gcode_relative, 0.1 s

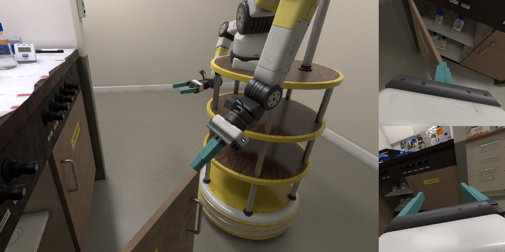R 513 6 683, 57 82 -7, 82 -58 -1, 110. L 37 679 737, 40 59 -70, 83 -56 0, 0. Camera -164 1113 1102, 42 -78 -46, -87 -49 5

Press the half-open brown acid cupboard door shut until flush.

T1 G91 G1 X0.2 Y0.4 Z-0.1
T2 G91 G1 X-16.9 Y7.1 Z-11.7 A-2.4 B1.5 C2.7 S0.3
